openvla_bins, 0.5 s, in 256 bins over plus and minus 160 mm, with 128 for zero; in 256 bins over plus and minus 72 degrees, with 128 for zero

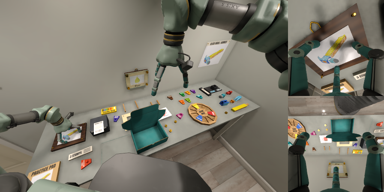R 90 -55 403, 0 74 67, -98 -12 13, 142, tips 0 -82 147, 71 41 147, -71 41 147. L -523 270 689, 0 74 67, 94 -23 25, 95, tips 0 55 147, 50 -25 147, -50 -25 147. Base. Camera 695, 0 -74 -67

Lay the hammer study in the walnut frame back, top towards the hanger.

128 128 128 128 128 128 255 128 128 128 128 128 128 128 128 128 128 128 128 128 128 128 207 128 138 127 145 117 128 110 117 128 128 128 128
